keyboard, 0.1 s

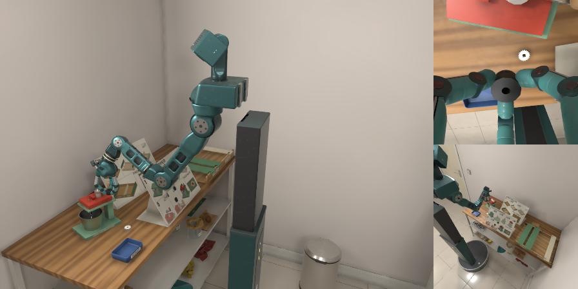R -494 789 1368, -1 100 1, 87 1 50, 24, tips 0 -20 151, 18 10 151, -18 10 151. Base. Camera 1861, 1 37 93, 100 -2 0

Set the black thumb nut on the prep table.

> d13 f18 s2 e2 x15
